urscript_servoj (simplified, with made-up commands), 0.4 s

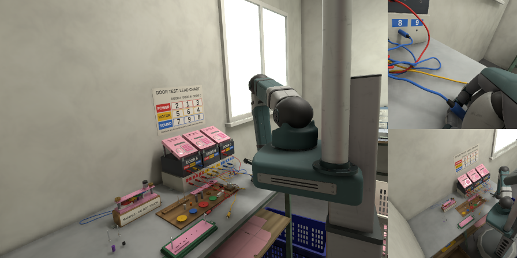R joints 54 66 128 -60 38, 336 -331 1, 44 2 -90, 11 -99 3, 0, tips 17 40 105, 19 50 108, 7 45 62. Torso joints 721. Camera -76 733 527, 58 -79 -18, -81 -57 -10
servoj([0.9512, 1.1444, 2.2421, -1.0462, 0.6584])
rq_move(255)
set_thumb([0.017, 0.040, 0.105])
set_index([0.019, 0.050, 0.108])
set_middle([0.007, 0.045, 0.062])
set_torso([0.721])

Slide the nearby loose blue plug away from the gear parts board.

servoj([0.9737, 1.1460, 2.2488, -1.0541, 0.6589])
set_thumb([0.019, 0.049, 0.100])
set_index([0.021, 0.042, 0.102])
set_middle([0.007, 0.045, 0.063])
